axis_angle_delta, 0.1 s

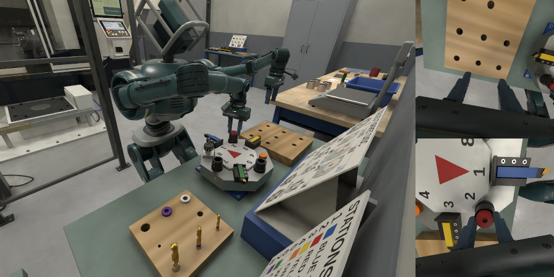R 332 94 937, 0 0 -100, -99 -12 0, 32. L 387 337 1038, -1 0 -100, -13 -99 0, 53. Base. Camera 687 -593 1350, -51 69 -51, 79 61 4

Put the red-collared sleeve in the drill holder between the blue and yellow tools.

right position: 0.0 0.0 0.0; gripper: 0.0
base: 0.0 0.0 0.0
